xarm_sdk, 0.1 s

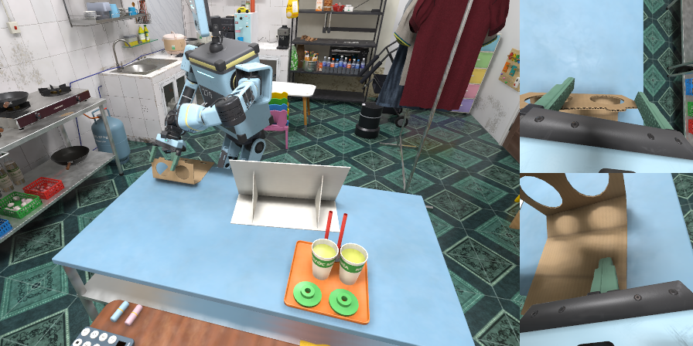R 408 97 858, 42 65 -63, 76 -63 -15, 0. L 503 214 953, 53 12 -84, 45 -88 16, 105. Base. Camera 864 1357 1627, -53 -65 -54, -78 62 0
right.set_servo_cartesian([407.8, 96.8, 857.9, -166.5, -49.4, 39.9])
right.set_gripper_position(0)
left.set_servo_cartesian([502.8, 214.0, 952.8, 169.5, -31.7, 32.5])
left.set_gripper_position(811)
base.move(0.0, 0.0, 0.0)

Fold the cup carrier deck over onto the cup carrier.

right.set_servo_cartesian([407.9, 95.9, 848.1, -166.9, -48.0, 40.1])
right.set_gripper_position(2)
left.set_servo_cartesian([477.3, 203.9, 946.9, 167.3, -29.8, 34.0])
left.set_gripper_position(810)
base.move(0.1, 0.1, 0.0)
